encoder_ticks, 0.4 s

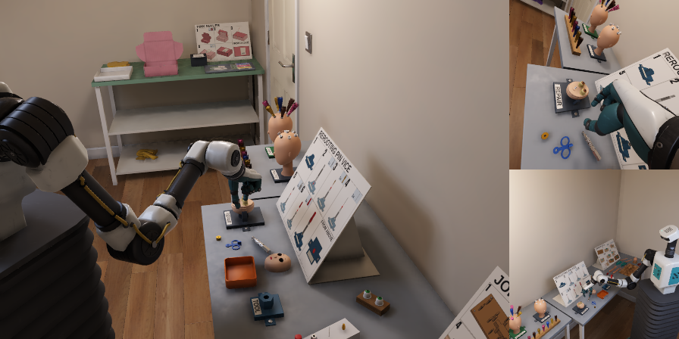R joints 21 9 94 9 -75 3, 557 -278 115, 4 3 -100, 100 -3 4, 17, tips 15 24 125, 15 68 126, 6 43 74, -10 40 66, -21 39 59. Torso joints 414. Base. Camera -492 -878 778, 80 42 -42, 45 -89 -4
2283,2147,3116,2152,1200,2079,17,15,24,125,15,68,126,6,43,74,-10,40,66,-21,39,59,414,0,0,2048

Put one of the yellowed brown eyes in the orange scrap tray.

2349,2061,3007,1943,1214,2251,10,15,27,125,15,66,126,6,43,75,-10,40,67,-21,40,59,414,0,0,2048
